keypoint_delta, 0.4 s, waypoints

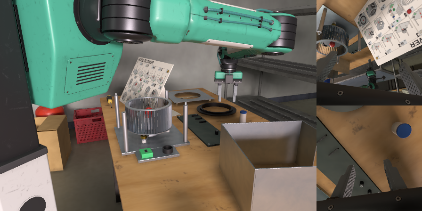R 295 310 1043, 0 100 -1, 99 0 -16, 50. L -251 55 1280, 56 79 -23, 56 -16 81, 110. Base. Camera 439, -1 30 95, 100 3 0

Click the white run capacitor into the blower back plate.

R586531525501501500501500500 L500500500
